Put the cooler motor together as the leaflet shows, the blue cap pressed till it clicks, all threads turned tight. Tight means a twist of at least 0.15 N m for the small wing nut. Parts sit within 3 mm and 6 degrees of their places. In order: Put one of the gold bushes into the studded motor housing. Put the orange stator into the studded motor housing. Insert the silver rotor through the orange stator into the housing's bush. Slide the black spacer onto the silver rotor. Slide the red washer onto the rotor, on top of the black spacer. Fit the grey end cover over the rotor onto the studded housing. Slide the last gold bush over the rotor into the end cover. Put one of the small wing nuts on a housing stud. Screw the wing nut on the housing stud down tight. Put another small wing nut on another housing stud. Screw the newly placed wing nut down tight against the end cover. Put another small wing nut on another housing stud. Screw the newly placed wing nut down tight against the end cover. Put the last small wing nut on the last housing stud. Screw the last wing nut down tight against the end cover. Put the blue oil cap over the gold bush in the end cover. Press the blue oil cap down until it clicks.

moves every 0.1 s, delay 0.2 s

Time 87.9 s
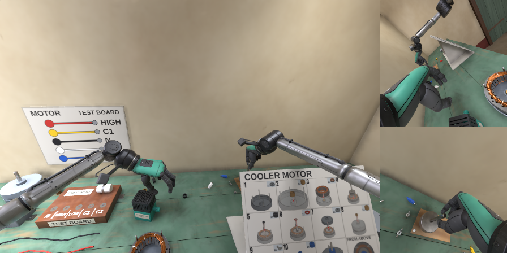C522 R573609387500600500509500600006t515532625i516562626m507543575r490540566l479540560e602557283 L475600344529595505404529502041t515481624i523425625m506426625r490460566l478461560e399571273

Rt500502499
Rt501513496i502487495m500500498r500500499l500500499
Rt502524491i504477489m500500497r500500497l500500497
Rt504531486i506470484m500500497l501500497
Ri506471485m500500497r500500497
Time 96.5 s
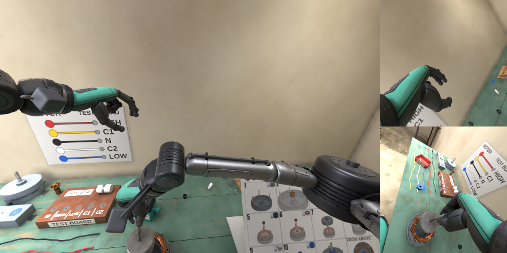C522 R465590307500600500409500542000t515536625i516556626m507545563r490543556l478542551e572553299 L454533342529582549458557429041t515481624i523425625m506426625r490460566l478461560e376547249

R502498500
R503501501
R504505502
R504508502
R505512503
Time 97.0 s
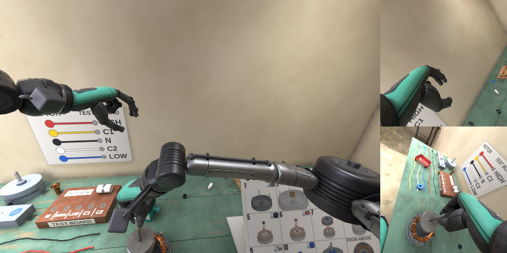C522 R466591308500600500409500542000t515536625i516556626m507545563r490543556l478542551e573553299 L454533342529582549458557429041t515481624i523425625m506426625r490460566l478461560e376547249

R505516502
R503517501
R502516501
R501513501
R501510500
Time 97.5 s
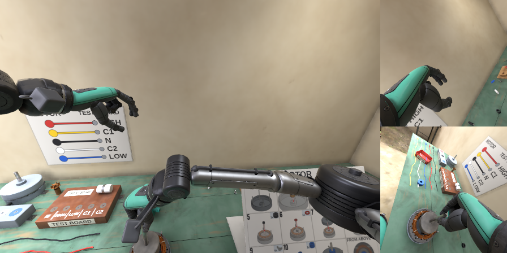C522 R468599309500600500409500542000t515536625i516556626m507545563r490543556l478542551e575558298 L454533342529582549458557429041t515481624i523425625m506426625r490460566l478461560e376547249

R501505499
R501504499
R500504500 L500500500
R500504501
hold
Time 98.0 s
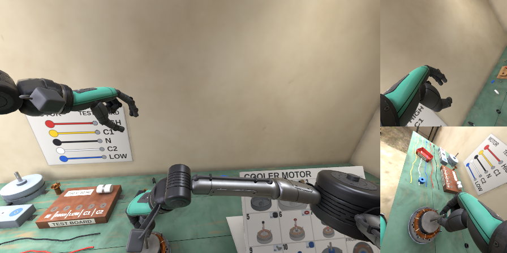C522 R468604309500600500409500542000t515536625i516555626m507545563r490543556l478542551e576560298 L454533342529582549458557429041t515481624i523425625m506426625r490460566l478461560e376548250

hold
R500501501
R500500501t504531486i505472485
R500499502
R500500502
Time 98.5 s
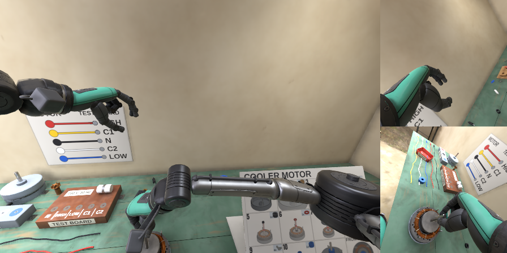C522 R468604309500600500409500542000t515535625i517555626m507545563r490543556l478542551e576560298 L454533342529582549458557429041t515481624i523425625m506426625r490460566l478461560e376548250

R499500501
hold
R500500499
R500500498
R501500499
R502500500
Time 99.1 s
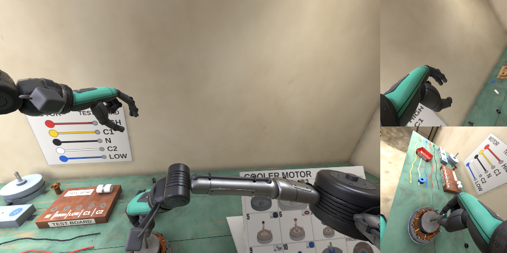C522 R468604309500600500409500542000t516535625i517555626m507545563r490543556l478542551e575560298 L454533342529582549458557429041t515481624i523425625m506426625r490460566l478461560e376547249

R501499501
R500499502
hold
R499500502
R500500501e499497501
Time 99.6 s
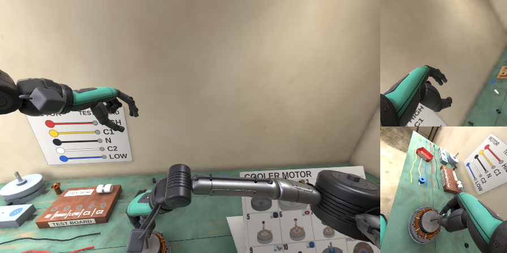C522 R468604309500600500409500542000t516535625i517555626m507545563r490543556l478542551e576560297 L454533342529582549458557429041t515481624i523425625m506426625r490460566l478461560e376547249

R500500500e500497501
Re500499501
R500500500
hold
hold
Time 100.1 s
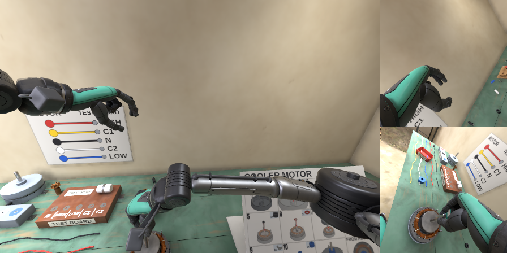C522 R468604309500600500409500542000t516535625i517555626m507545563r490543556l478542551e576559298 L454533342529582549458557429041t515481624i523425625m506426625r490460566l478461560e376547249

R499500501
R498500501
R498500500
R499500498
R501500498
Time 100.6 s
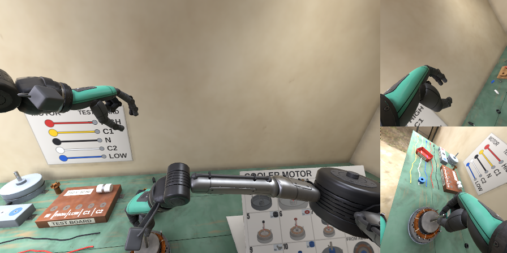C522 R468603309500600500409500542000t516535625i517555626m507545563r490543556l478542551e575559298 L454532342529582549458557429041t515481624i523425625m506426625r490460566l478461560e376547250

R502500498t505531486i505472486
R502499500
R502499502
R501499504
R499499503
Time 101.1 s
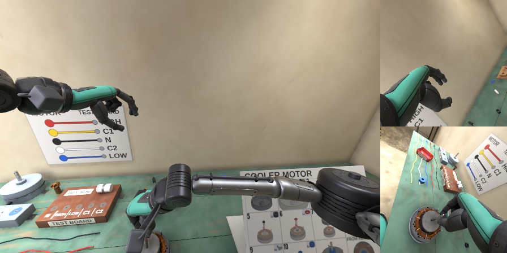C522 R468604309500600500409500542000t516535625i516555626m507545563r490543556l478542551e576559297 L454533342529582549458557429041t515481624i523425625m506426625r490460566l478461560e376547249

R498500502
R497500501
R499500500
R501500499
hold
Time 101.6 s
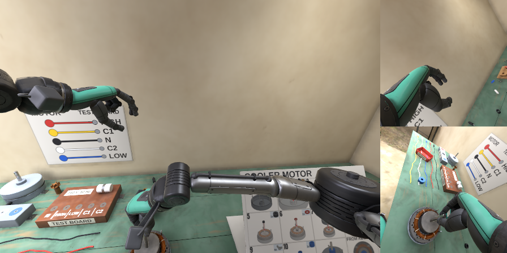C522 R468603310500600500409500542000t517535625i516555626m507545563r490543556l478542551e575559298 L454533342529582549458557429041t515481624i523425625m506426625r490460566l478461560e376547250

hold
hold
R500501500
R500502500
R500503500
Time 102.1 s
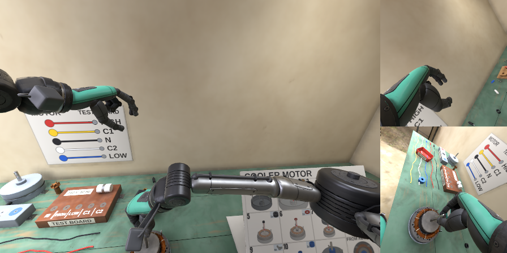C522 R468603309500600500409500542000t517535625i516555626m507545563r490543556l478542551e576559298 L454533342529582549458557429041t515481624i523425625m506426625r490460566l478461560e376547249

R500503500
hold
R500503501
hold
Rt502531486
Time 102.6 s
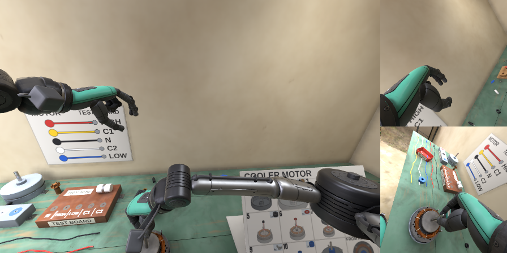C522 R468604309500600500409500542000t517535625i516555626m507545563r490543556l478542551e576560298 L454533342529582549458557429041t515481624i523425625m506426625r490460566l478461560e376547250

hold
R500502501
R500501501
R500499501
R500498501
R500496501t501532485
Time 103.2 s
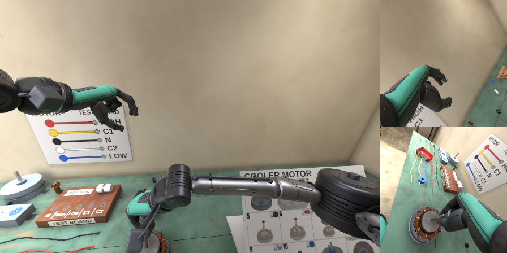C522 R468604309500600500409500542000t518535625i516555626m507545563r490543556l478542551e576560298 L454533342529582549458557429041t515481624i523425625m506426625r490460566l478461560e376547250

R500495500
R500495500
R500495499
R500495499
hold
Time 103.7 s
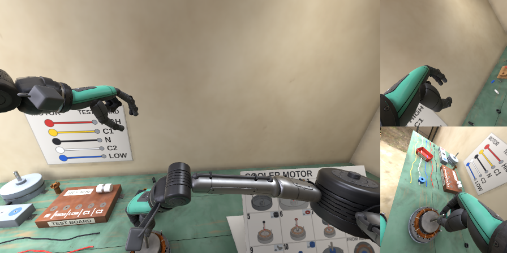C522 R468603309500600500409500542000t516536625i516555626m507545563r490543556l478542551e576559297 L454533342529582549458557429041t515481624i523425625m506426625r490460566l478461560e376547249

hold
hold
R500497500
R499497500
R499497500
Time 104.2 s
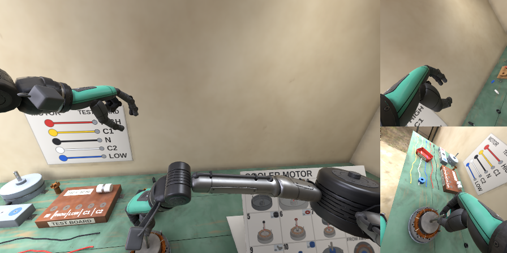C522 R468603309500600500409500542000t516536624i516556626m507545563r490543556l478542551e576559297 L454533342529582549458557429041t515481624i523425625m506426625r490460566l478461560e376547249

hold
R500498500
R500500500
R500502500
R501502499
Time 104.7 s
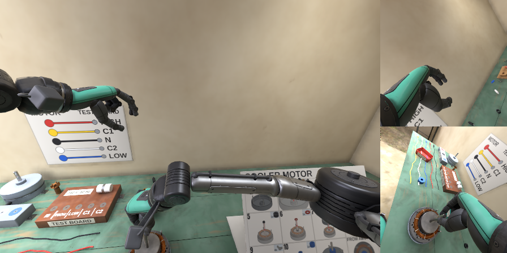C522 R468603309500600500409500542000t516536624i516556626m507545563r490543556l478542551e576559297 L454533342529582549458557429041t515481624i523425625m506426625r490460566l478461560e376547249

hold
hold
hold
R500498499
R500499499
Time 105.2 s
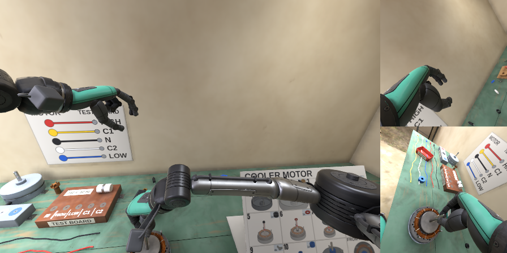C522 R468605309500600500409500542000t516536624i516556626m507545563r490543556l478542551e576560297 L454533342529582549458557429041t515481624i523425625m506426625r490460566l478461560e376547249

R500501499
R501501499
R501501499t502530486i506471484
R500500499
R500499499
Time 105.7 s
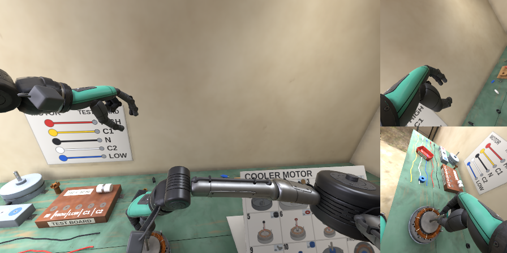C522 R468606309500600500409500542000t516536624i516556626m507545563r490543556l478542551e576561297 L454533342529582549458557429041t515481624i523425625m506426625r490460566l478461560e376547249

hold
hold
hold
hold
R501497500
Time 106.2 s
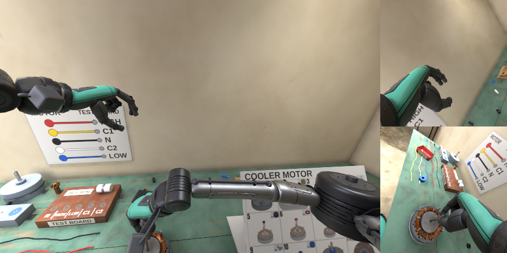C522 R468607309500600500409500542000t514536624i516555626m507545563r490543556l478542551e576561297 L454533342529582549458557429041t515481624i523425625m506426625r490460566l478461560e376547249

hold
Rt505530486i506471485
hold
hold
R500500500
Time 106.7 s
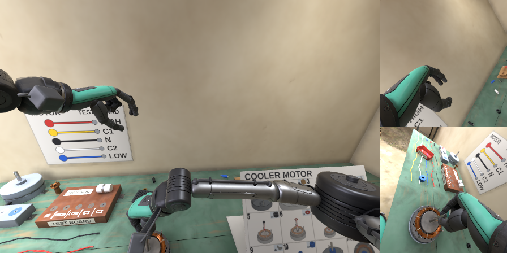C522 R468607309500600500409500542000t514536624i516555626m507545563r490543556l478542551e576561297 L454533342529582549458557429041t515481624i523425625m506426625r490460566l478461560e376547249

R500503500
R500504499
R501503499
R501501499
hold
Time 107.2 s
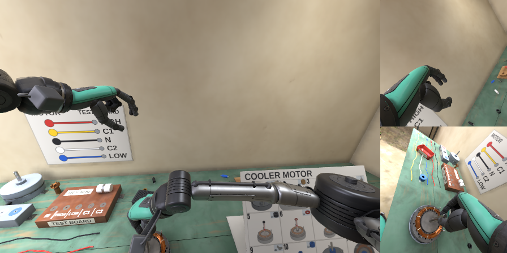C522 R468609309500600500409500542000t515536624i516555626m507545563r490543556l478542551e576562297 L454533342529582549458557429041t515481624i523425625m506426625r490460566l478461560e376547249

R500499500
hold
R500501500t503523491i504478490
Rt501508498i501492498
Rt500499500i500501500
Rt500499500
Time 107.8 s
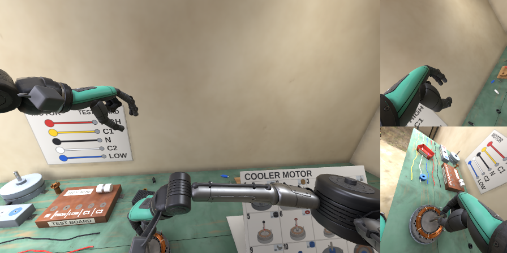C522 R468609309500600500409500542000t515536624i516556626m507545563r490543556l478542551e576563297 L454533342529582549458557429041t515481624i523425625m506426625r490460566l478461560e376547249

Rt500499499i500501499
Rt500498500i500502500
Rt500495500i499506500m500500502r500499501l500499501
Rt500490500i499512500r500500503l500500503
Rm500499507r500499504l500499504
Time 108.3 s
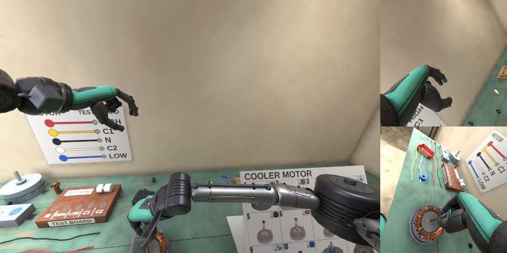C522 R468610309500600500409500542004t515532624i516558626m507545563r490543556l478542551e576563297 L454533342529582549458557429041t515481624i523425625m506426625r490460566l478461560e376547249

Rt500496500i499506500m500499504r500499503l501497504
Rm500498505r500498506l501498505
Rm500499504
Rr500499504
Rl500500501
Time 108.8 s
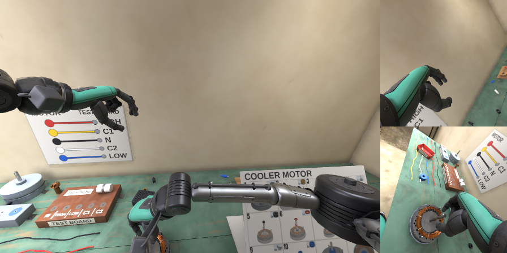C522 R468610309500600500409500542018t515524625i515570626m507543569r490541561l478539556e576563297 L454533342529582549458557429041t515481624i523425625m506426625r490460566l478461560e376547249

Rm499501502r500500501
Rr500500501
Rl501500501
hold
R500497500
R500494500
R500486500e500490502
R500480499
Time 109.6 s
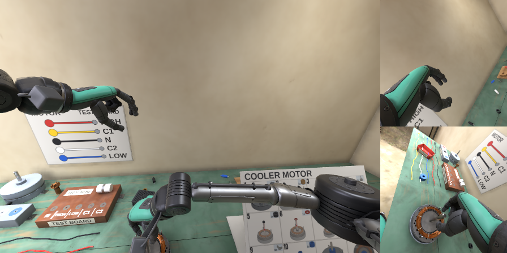C522 R468609309500600500409500542018t515524625i515570626m506543573r490540566l479539560e576563297 L454533342529582549458557429041t515481624i523425625m506426625r490460566l478461560e376547249

R500480499
R500485499
R500492500
hold
hold
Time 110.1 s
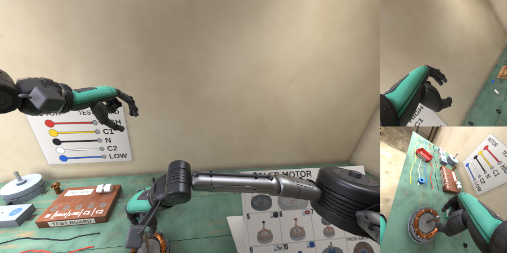C522 R468601309500600500409500542018t515524625i515570626m506543573r490540566l479539560e576558298 L454533342529582549458557429041t515481624i523425625m506426625r490460566l478461560e376547249

hold
hold
R500500501
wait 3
Lt500501500i500499500m500501500
Lt500507502i499491502m499509496
Lt500518501i496482501m499524479
Lt500525500i495475499m500529460
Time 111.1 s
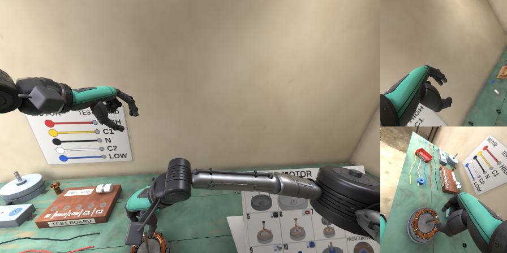C522 R468601310500600500409500542018t515524625i515570626m506543573r490540566l479539560e576558298 L454533342529582549458557429041t515481624i523425625m506426625r490460566l478461560e376547249

Lt500523498i494479497m501519461
Lt500514497i495488497m501506477
Lm501502491
Lm500500495
Lm500499495
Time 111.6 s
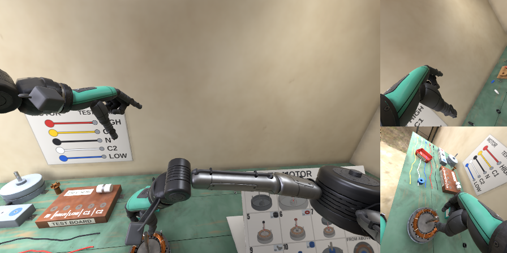C522 R468601310500600500409500542018t515524625i515570626m506543573r490540566l479539560e576558298 L454533342529582549458557429069t515510624i516396624m506457580r490460566l478461560e376547249

Lm500499497
hold
hold
R504494502501502501500
R510488506503504502500 L501501500500499500500t500492502i500503501
R518478511505507503500 L503506501500497498500t500486502i500508502
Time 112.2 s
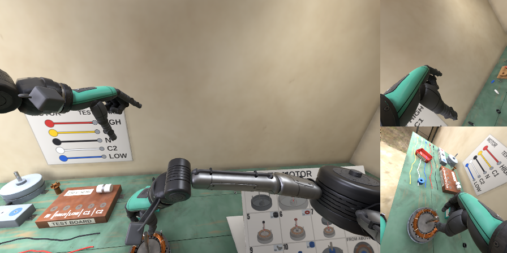C522 R468601310500600500409500542018t515524625i515570626m506543573r490540566l479539560e576558298 L454533342529582549458557429072t515512623i515395624m506456574r490460566l478461560e376547249

R525470515506511505500 L506514502498493496500t500484501i500511501
R530465518507513506500 L510528505496488493500t500489500i500513501
R531464519507513506500 L515540507495483491500t500490500i500511500
R531463519507513506500e527486486 L517546508494480489500t500488500i500511500
R531463519508513506500e526486485 L518548508494478487500t500487500i500510500
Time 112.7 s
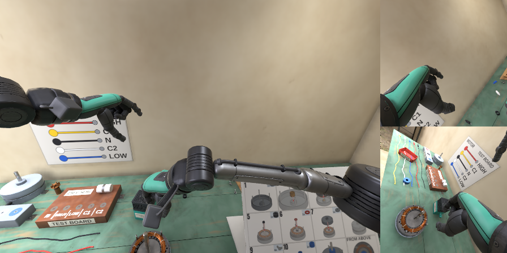C522 R478588317493599510418489556018t515524625i515570626m506543573r490540566l479539560e587554294 L457539343529582549469557424049t515496625i515407626m506456574r490460566l478461560e376549250

R531463519508513506500e525488484 L518549508494478487500t500490500i500511500
R531463519507513506500e522489484 L518549508494478487500t500500499i500502500
R531463519507514506500 L518549509494478488500t500490498i501512498m500500498r500500498l500499498
R531464519508514506500 L518550509494477488500t500499500i500505500m499500500r501500500l501500500
R530464520508513506500 L518550509493477488500t500495500i500508499m500500499r500499500l501500500e533530522
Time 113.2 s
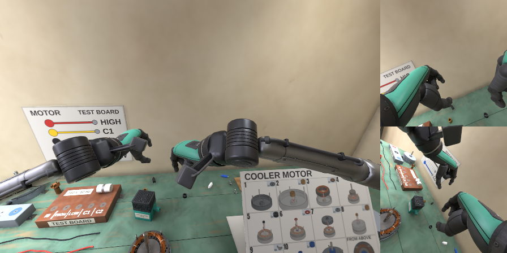C522 R495568328486596526436471571018t515524625i515570626m506543573r490540566l479539560e601547285 L466566348529581551514549414027t515481625i515423626m506456574r490460566l478461560e384563260

R530463520507513506500 L518549509493478488500t501485497i501516497m500500498r500499498l500500498e535528519
R531463519508513507500 L518549509494478488500t500501500i500498500m500500501r500500501l500500501e537529516
R530464519508513507500 L519550509494478487500i499493501l500500501e540529513
R529465518507513506500 L521548510494478487500m500500502e543526511
R526467517507512505500 L523546511493478488500e547523510
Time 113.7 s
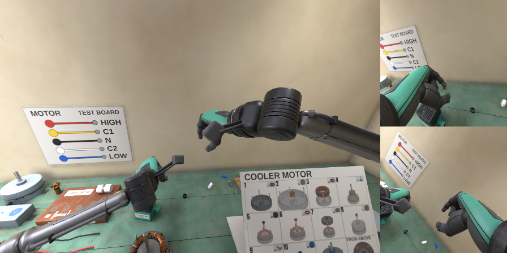C522 R512548339484589543459454579018t515524625i515570626m506543573r490540566l479539560e609543277 L476593353526581552558530424008t516470623i516437624m506457572r490459564l479461558e402579271

R520477512505509504500 L524543511493479489500e548519509
R512485508503506503500 L524538511494481489500
R506492504502503501500 L518527509496486492500
L511517506498491495500
L504507503499496497500
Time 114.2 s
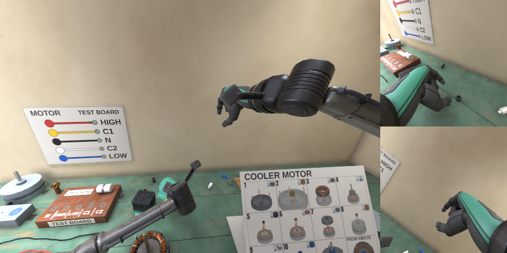C522 R524533347485582555479443580018t515524625i515570626m506543573r490540566l479539560e611541274 L488617359525582552587505451022t515479624i515427625m506457574r490460566l479461560e427591275

L501502500
L500500499500500500500
hold
hold
L501502502
